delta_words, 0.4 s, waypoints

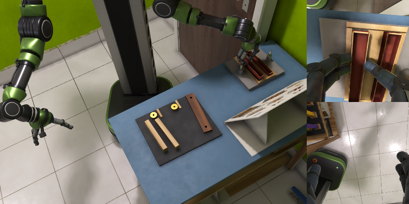R -532 987 542, 0 100 -2, -92 -1 -40, 126, tips 0 -75 146, 12 74 147, -12 74 147. L 347 1063 941, -2 100 -1, 90 2 44, 20, tips 0 19 145, 12 -18 146, -12 -18 146. Base. Camera 1122, -9 82 56, 99 11 0

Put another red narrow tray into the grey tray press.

R right 0 tipaway 0 L down 9 tipaway 0 close 15t500491497i500507498m500507498 B500500500
